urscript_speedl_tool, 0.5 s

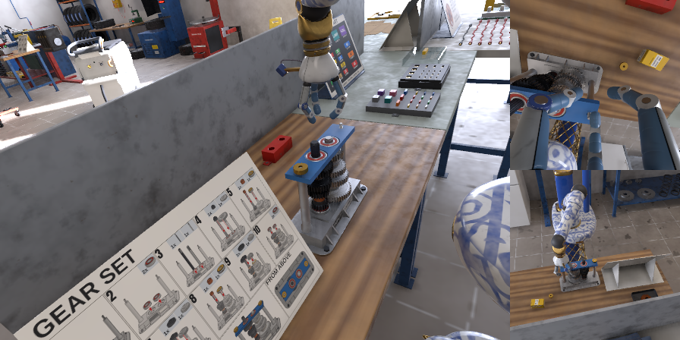R 113 329 729, 1 100 0, 80 -1 60, 43, tips 0 -29 146, 26 15 147, -25 15 146. Base. Camera 555, -9 54 84, 99 17 0

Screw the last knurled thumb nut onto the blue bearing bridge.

speedl(in_tool([0.076, 0.141, 0.153, 0.00, 0.00, -1.73]), a=5)
rq_move(178)
set_thumb([0.000, 0.000, 0.000])
set_index([0.000, 0.000, 0.000])
set_middle([0.000, 0.000, 0.000])
set_base([0.000, 0.000, 0.000])
